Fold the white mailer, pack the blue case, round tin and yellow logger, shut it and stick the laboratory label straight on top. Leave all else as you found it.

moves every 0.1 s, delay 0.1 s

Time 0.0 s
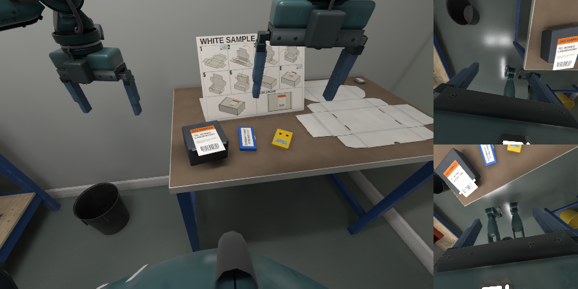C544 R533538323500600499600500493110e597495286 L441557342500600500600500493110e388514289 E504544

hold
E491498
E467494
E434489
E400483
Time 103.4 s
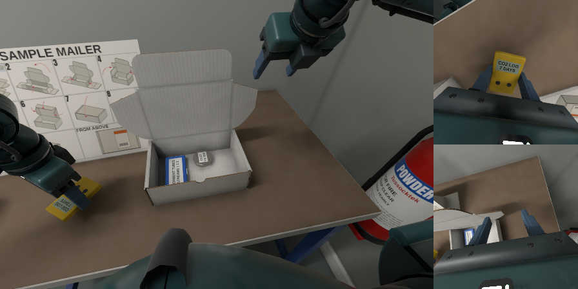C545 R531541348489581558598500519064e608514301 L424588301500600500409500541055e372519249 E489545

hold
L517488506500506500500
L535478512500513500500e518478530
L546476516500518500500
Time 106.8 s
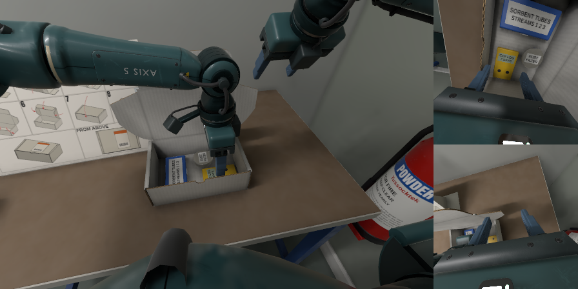C545 R531541348489581558598500519064e608514301 L499578324501600500480500598064e428510297 E489545

L458474500
L453481500
L451485499500500501500
L451486499
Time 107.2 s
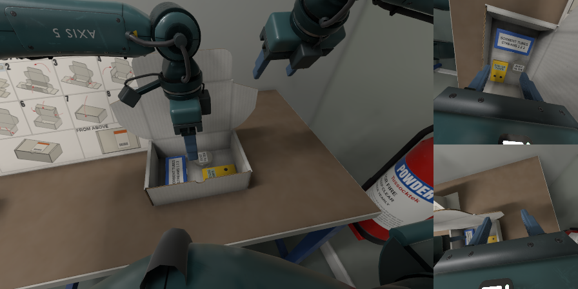C545 R531541348489581558598500519064e608514301 L481567324501600500480500598064e412506289 E489545

L451485499
L451484499
L452482498e469497474
L453480498e472496473
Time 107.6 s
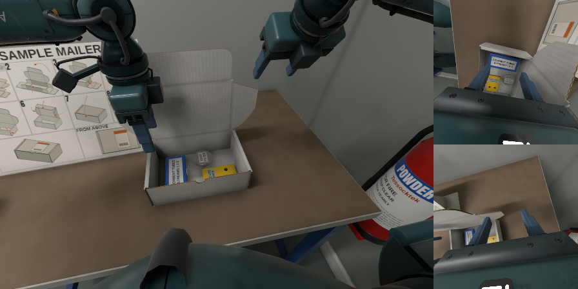C545 R531541348489581558598500519064e608514301 L463562323500600500480500598064e400506282 E489545

L454479501
L454480505
L453481510
L456483511
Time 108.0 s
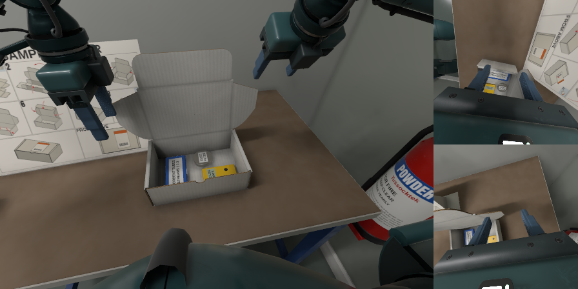C545 R531541348489581558598500519064e608514301 L442552324501600500481500598064e388506270 E489545

L472490507
hold
hold
hold
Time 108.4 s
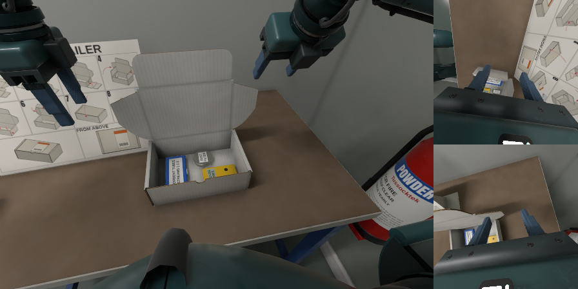C545 R531541348489581558598500519064e608514301 L432549326501600500481500598064e386507268 E489545

L500500500
hold
B495499500
B483496500
B468493499
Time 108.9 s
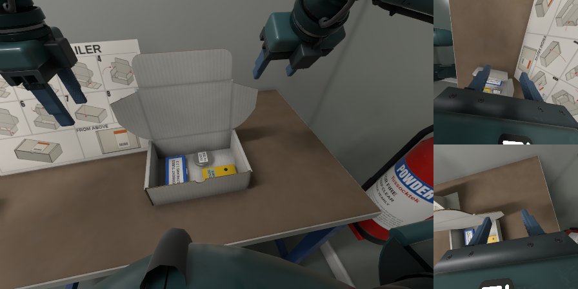C545 R531541348489581557598500519064e609514300 L432549326500600500481500598064e387507266 E489545

R501499497 B456491498
B452491498
B458492499
B472494499
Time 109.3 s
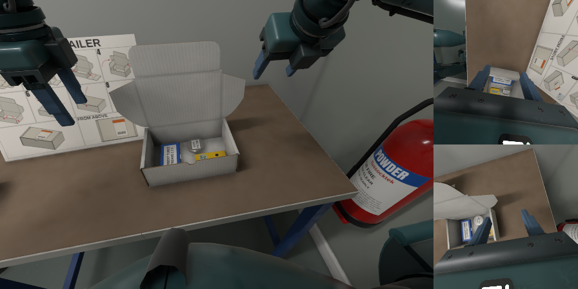C545 R531541348489581558598500519064e609514300 L432549326500600500481500598064e387507267 E489545

hold
hold
hold
hold
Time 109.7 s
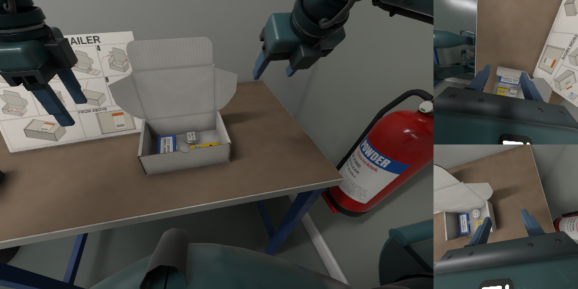C545 R531541348489581558598500519064e608514301 L432549326500600500481500598064e386507268 E489545

hold
hold
L510486516502500500486
L521472531505500501500
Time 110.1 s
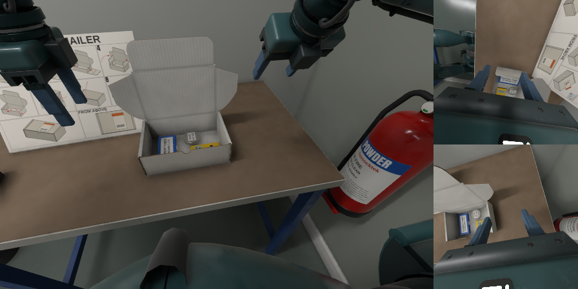C545 R531541348489581558598500519064e608514301 L432549326500600500480500598064e388506270 E489545

L528464539506500502500
L527465539506500502500
L529467538506500501500
L532470537506500501500
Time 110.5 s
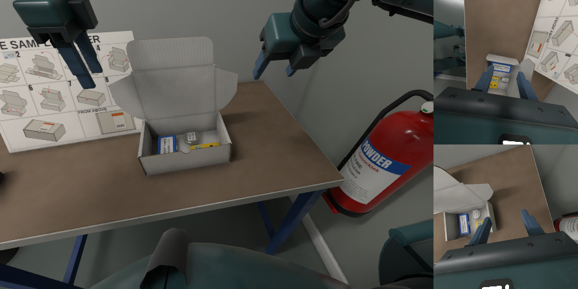C545 R531541348489581558598500519064e608514301 L443534342498600508480492598050e404499281 E489545

L537474536506500501500
L538478536506500501500
L533488538506501501500
L525497538506501501500
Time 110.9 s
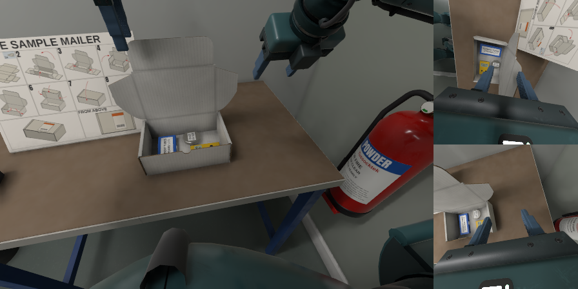C545 R531541348489581558598500519064e608514301 L458524357497599516481484597050e426496289 E489545

L513501526
hold
L499500501
hold
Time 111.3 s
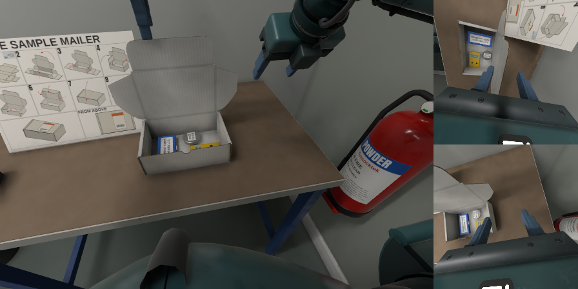C545 R531541348489581558598500519064e608514301 L463524366496598520482480596050e435497292 E489545

hold
hold
L500500501
hold
L500500501
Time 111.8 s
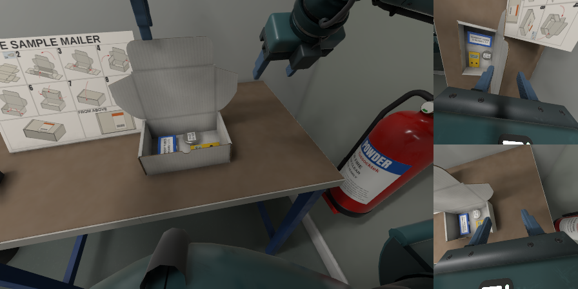C545 R531541348489581558598500519064e608514301 L463524366496598520482480596050e435498292 E489545

hold
hold
hold
L501518498
L501535496499500500478
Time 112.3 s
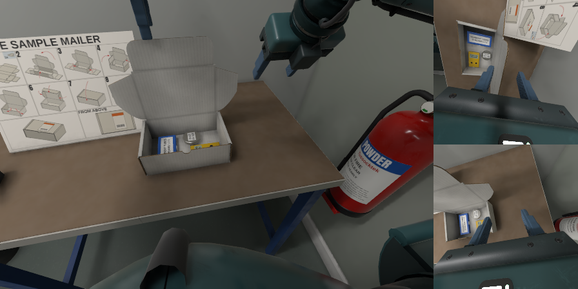C545 R531541348489581558598500519064e608514301 L463524366496598520482480596050e433498292 E489545

L500539492
L502531489499500499466e477506497
L503522486
L503515486
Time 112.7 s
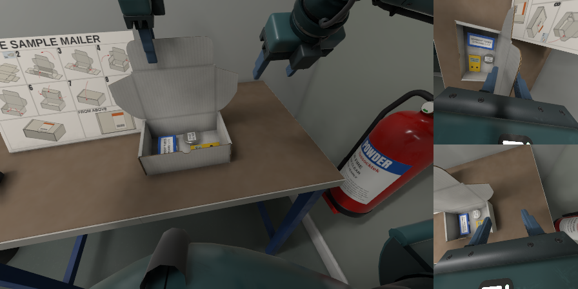C545 R531541348489581558598500519064e608514301 L463538363497598519481481596024e423501292 E489545

L501508491
hold
hold
L500500500500500500487
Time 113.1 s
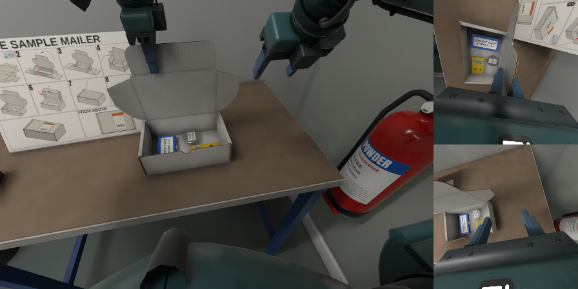C545 R531541348489581558598500519064e608514301 L464541359497598519481481596012e421501291 E489545

hold
hold
hold
L500500500501500501500
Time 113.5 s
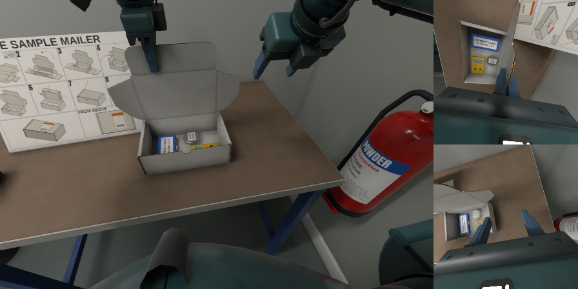C545 R531541348489581558598500519064e608514301 L464541359497598519481481596002e421501291 E489545

L500500501508500502500
L500500501515500503500
L500500502519500504500
L499500502519500504500
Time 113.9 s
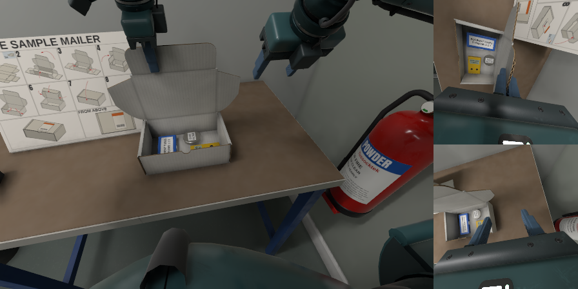C545 R531541348489581558598500519064e608514301 L464541360495596529481471594002e417500289 E489545

L499500503520500504500
L500500503520500504500
L500500503520500504500
L500500502520500504500
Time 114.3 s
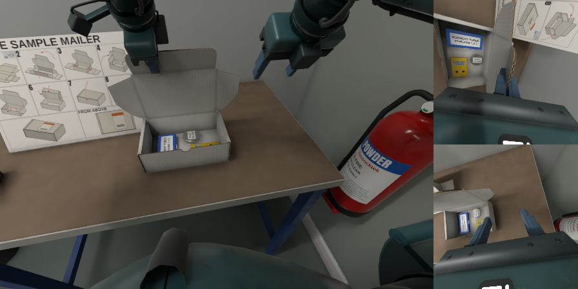C545 R531541348489581558598500519064e608514301 L464542361489582556484443581002e410497283 E489545

L499501502520500504500
L499501503520500504500
L499501504520500504500
L499501503520500504500
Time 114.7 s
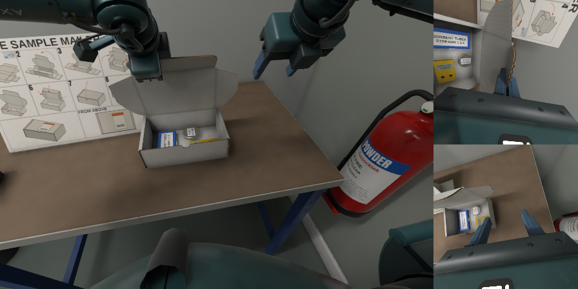C545 R531541348489581558598500519064e608514301 L463542362485563576488422562002e408497282 E489545

L499502503520500504500e502501502
L500502503520500504500
L500501503520500504500
L499501503519500504500
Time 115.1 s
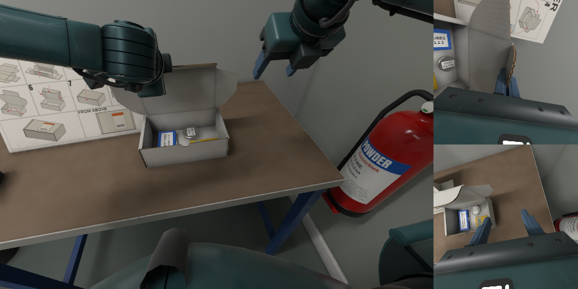C545 R531541348489581558598500519064e608514301 L463543363482538591492408538002e409498283 E489545

L500502502519500504500
L500502500520500504500
L501503500520500503500e515507512
L501504500519500503500e538482507
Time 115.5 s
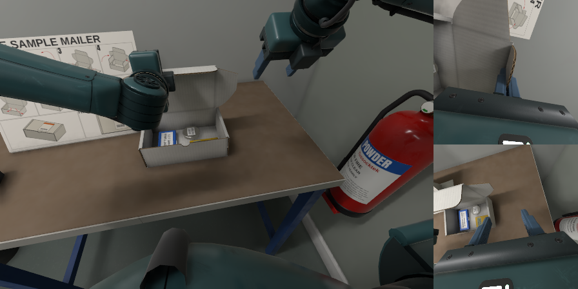C545 R531541348489581558598500519064e608514301 L463544363481515597497401514002e411502287 E489545

L500505501518500503500e562467503
L499504501516500503524e567472502
L499504501506499502500e541484499
R499500501499501500466 L499501499495499500537e510487493
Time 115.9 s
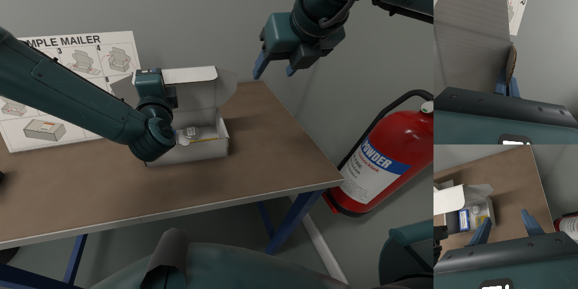C545 R531541348489581558598500519064e608514301 L463545363482485597503401485011e434493289 E489545

R498501504496506502500 L501495490487499498500
R497502508493512505500 L502489480483500497535
R497503510491515506500 L504484468481500496500
R497502510491515506500 L503481460481500496500e480466458
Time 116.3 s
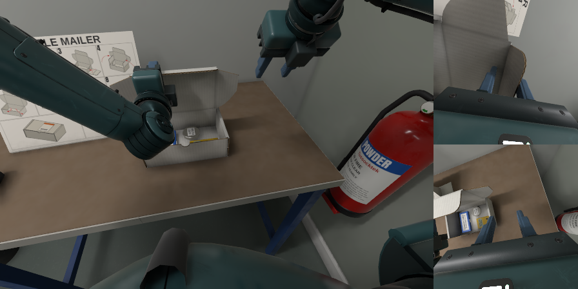C545 R530541350492584553600505508038e605513304 L464542357481504598499400504047e429482279 E489545

R497502509491515507500 L500479456481500497500e476470453
R497503509490515507500 L495480459481500497470e463483458
R496503510490515506500 L489488477482501495500e456499471
R495502510491516506500 L485496498483502494500e456512485
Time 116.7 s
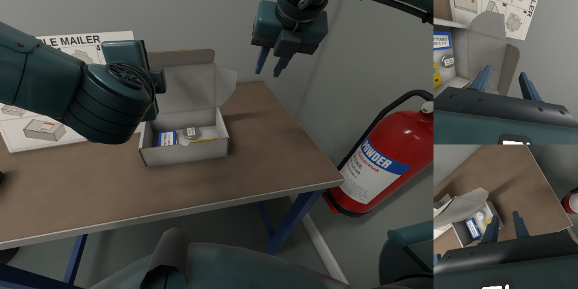C545 R529542355494590542598514485030e600512308 L464534340482531593494405531055e415475263 E489545

R496503510491516506500 L483501511483502493500e460519493
R496503510490515506500 L483502512484502493500e467518494
R496502510490515506500 L482502512484503493500e475514493
R496502509491515506500 L482501511484503493500
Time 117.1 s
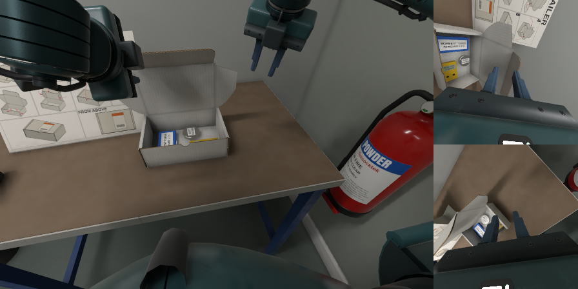C545 R527543359494595531590518461030e594511311 L457534344490554584486416553030e401481260 E489545

R496502509491515506500 L482501511484503493500
R495502510491515507500 L483502511484503493500
R495502510491515507500 L484503511484503493500
R495502510491515506500 L484503510483502493500
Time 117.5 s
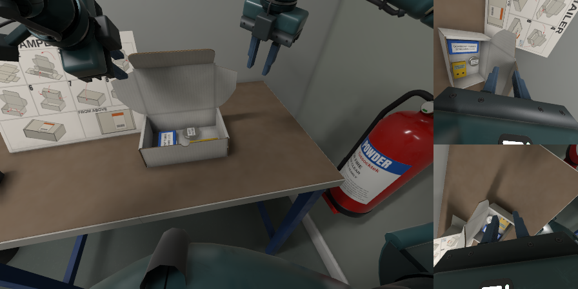C545 R525544363491598519577519440030e590512314 L449535348500572569481432571030e395487260 E489545

R495501510491515506500 L484503510483502493500
R495501510490515506500 L483505510484503493500
R495502510490515506500 L484507510484503493500
R495502510491515506500 L484507509484503493500
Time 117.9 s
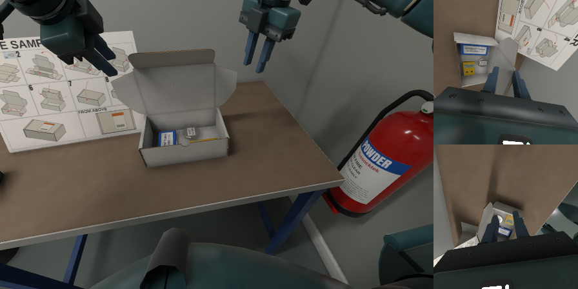C545 R523545367486599508561515422030e585513317 L443537352511586550477454586030e393493265 E489545

R495501510491515506500 L486508509484503493500
R495501510491515506500 L485510509484503494500
R494501510491515506500 L486511510484503494500
R494501510491515506500 L486511509484503493500
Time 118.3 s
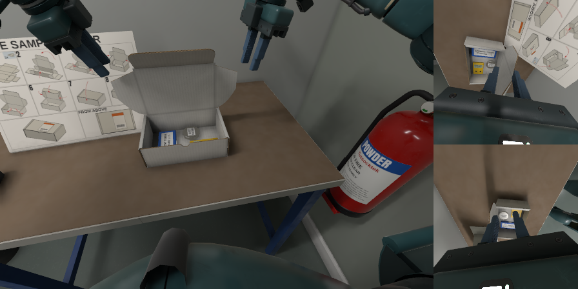C545 R521545371478598499541508409030e580514319 L436540356522594527478477595030e396499274 E489545

R494501510491515506500 L486510509484502493500
R494501510491515506500 L487509508485502493500
R497501506494509504500 L492506505490502496500
hold
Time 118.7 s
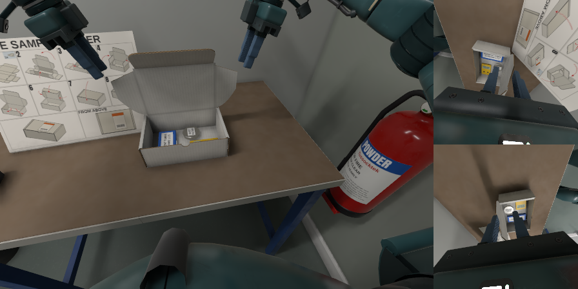C545 R518546375469595492520498402030e576516320 L431544359532594505481501598030e403506284 E489545

R500499500
hold
hold
hold
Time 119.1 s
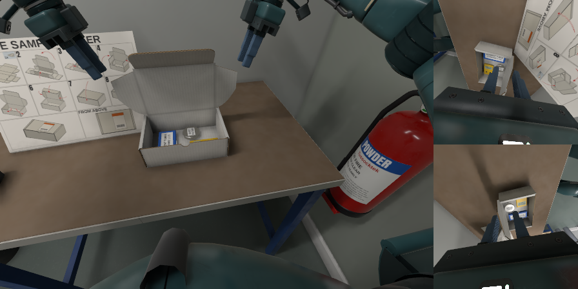C545 R518546375469595491520498402030e576516321 L431545359532595504481502598030e403506284 E489545

hold
R498503509502502500500 L500503512501500500500
R496507517503502501497 L500507521502501500497
R494515514 L503515518502502500500
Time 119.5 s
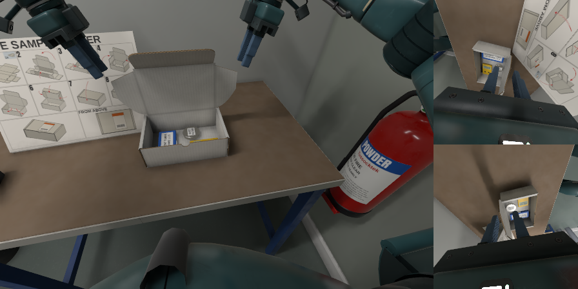C545 R518547379468595494518500402030e574516321 L431546364532594505482501598027e407508287 E489545

R493520505 L505520508501501500497
R491522499500501500497 L507523502
R492522499 L507522501501500500497e495504499
R495515499500500500497 L505515501
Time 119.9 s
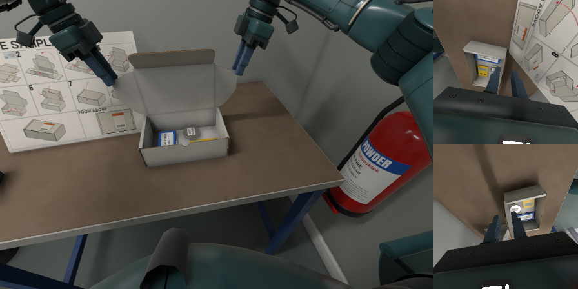C545 R514556380468595494517500401024e573520322 L433555366532594506483500599021e407511289 E489545

L502505500500499500497
R500500500500500500497
L500500500500500500497
R500500500500500500497
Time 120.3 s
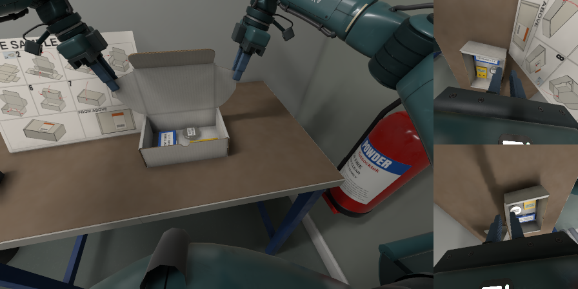C545 R514557380468594494517500402018e573521322 L434556366532594506482500598015e406511288 E489545

L500500500500500500497
R500500500500500500497
R500500500 L500500500500500500497
R500500500500500500497
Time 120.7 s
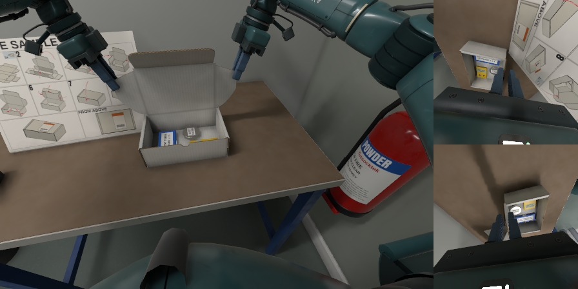C545 R514557380468594494517500402012e573521322 L434556366532594506482500598008e406511289 E489545

L500500500500500500497
R500500500500500500497
hold
R500500500500500500497
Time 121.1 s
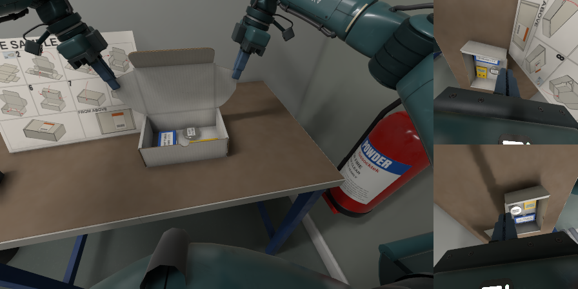C545 R514557380468594494517500402003e573521322 L434556366532594506482500598002e406511288 E489545

hold
hold
R500500499500501500507 L500500499500499500500
R501500495501508500500e512496497 L501500496501492500500
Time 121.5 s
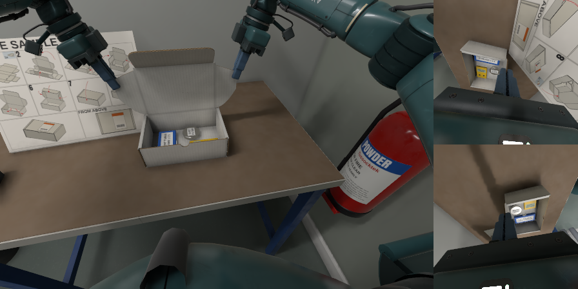C545 R514557380468594495517500401002e574521322 L434556366532594506482500598002e406511288 E489545

R501500492501515500500e521496493 L502500492501485500500
R501500489501519500500e523496492 L503500489501481500500
R500500489501520501500 L504500490501480500500
R499500489501520501500 L505500490501480500500
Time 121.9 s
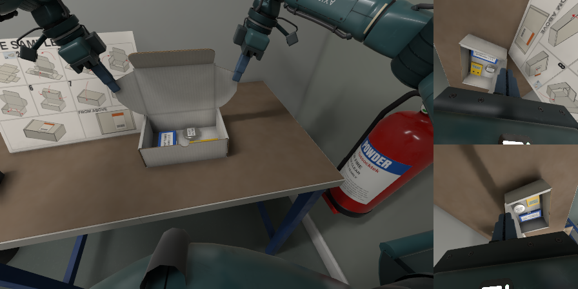C545 R514557376467594503496502400002e580520320 L435556363530594514462498592002e401508283 E489545

R498500490501520501500 L505500490501480500500
R497500490501520501500 L506500490501480499500
R497500490501520501500 L507500491501480499500
R497501490501520501500 L507501492501480499500
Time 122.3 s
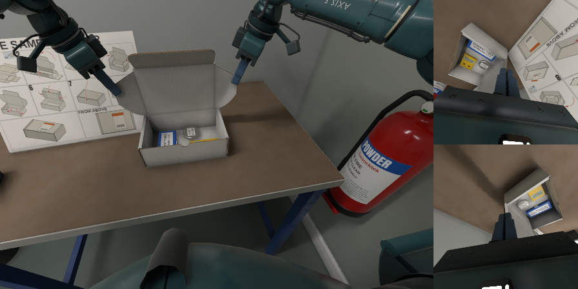C545 R513557371469594516464504407002e589518317 L437556358524594525434496575002e395502275 E489545

R496501490502520501500 L508501492502480499500e501484489
R495501490502520502500 L508501491503480499500
R495502490503520502500 L509501491503480499500e502487491
R495502490503520502500 L509502492503481499500e500493494
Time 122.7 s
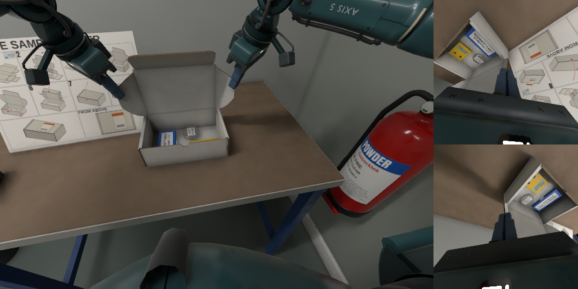C545 R512558368472592526442505419002e591517315 L440557355517592534418495556002e395497272 E489545

R494502490503520503500 L509502493503481499500e502492495
R494502491503520503500 L510502493504481498500e503494497
R493502491503519503500 L510503494504480498500e505494499
R493503492503519504500 L510503495503480497500e507494501
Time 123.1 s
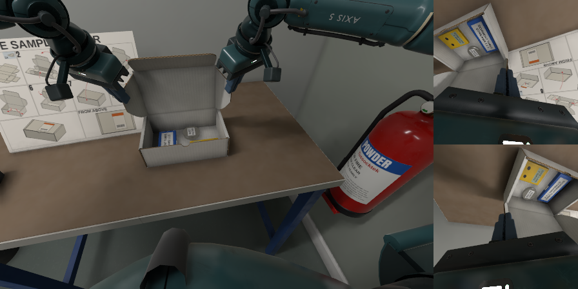C545 R509559363479590539419506441002e591514314 L444558352507590544404494527002e397493269 E489545

R492503492503520504500 L510503495503481497500e507496503
R492502493502520504500 L510503495504481497500e508496504
R491502494502519504500 L510503496504481497500
R492503495502519504500 L510503497503480497500
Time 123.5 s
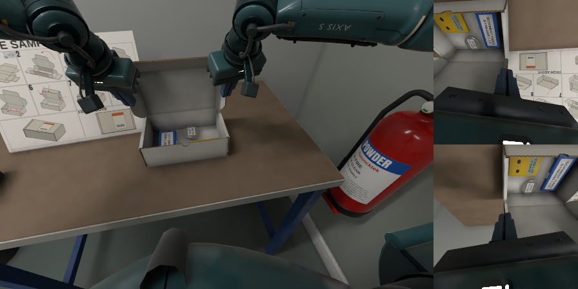C545 R506560360486587547406503466002e586511315 L448559351497587550400497500002e401490271 E489545

R492503494503519505500e485492503 L510504497504481497500
R495506493507515505500 L508506495508486498500e509495503
R498508491512509505500 L506509492512491499500e499503502
R500512490516504504500 L504513489515496501500e491511504
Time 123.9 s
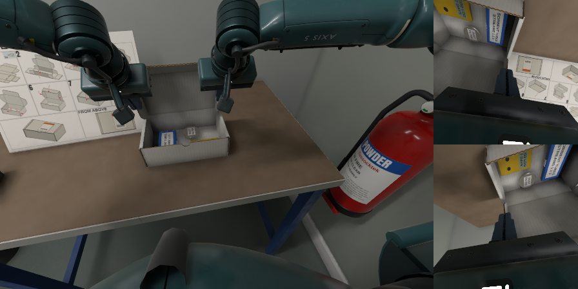C545 R504562357491580559401499486002e583509316 L451561349488580558402501479002e405488272 E489545

R501515489518502504500 L502516488517499502500e491514506
R502516490519500503500 L501517488519501503500
R503516491519498502500 L500518489518502504500
R503517492518497501500 L500518490518503504500
